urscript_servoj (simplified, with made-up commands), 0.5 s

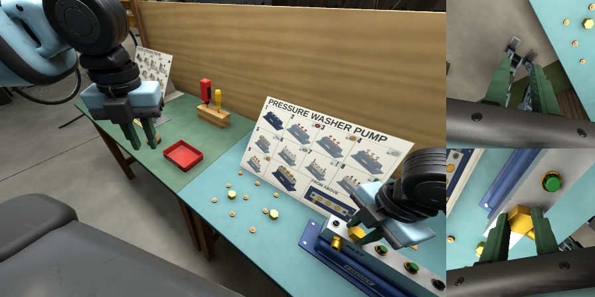R joints 105 52 -88 122 87 -90 129, 408 -219 137, 0 -1 -100, -86 -51 0, 26. L joints 145 62 -100 125 117 -99 88, 352 275 314, -1 0 -100, 42 -91 0, 24. Torso joints 463. Base. Camera 157 28 546, 69 25 -68, 34 -94 0
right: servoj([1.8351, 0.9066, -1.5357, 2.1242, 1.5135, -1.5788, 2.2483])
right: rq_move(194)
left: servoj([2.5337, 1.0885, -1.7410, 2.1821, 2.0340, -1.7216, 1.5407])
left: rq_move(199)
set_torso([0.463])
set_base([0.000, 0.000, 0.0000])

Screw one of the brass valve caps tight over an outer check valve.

right: servoj([1.8267, 0.9129, -1.5248, 2.1325, 1.5128, -1.5748, 2.9142])
right: rq_move(168)
left: servoj([2.5356, 1.0877, -1.7396, 2.1814, 2.0353, -1.7228, 1.5413])
set_base([0.000, 0.000, 0.0001])
